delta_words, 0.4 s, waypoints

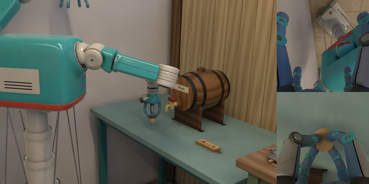R 77 623 1726, 0 100 3, -6 -3 100, 19, tips 0 -12 121, 15 0 122, 0 20 122, -16 0 122. L -327 64 1825, 0 100 0, 97 0 -22, 126, tips 0 73 123, 73 0 123, 0 -73 123, -73 0 123. Base. Camera 705, 0 28 96, 100 -1 0

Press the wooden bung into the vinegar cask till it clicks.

R right 0 close 14t500530473i457500454m500455454r543500455 L near 1 B500498520
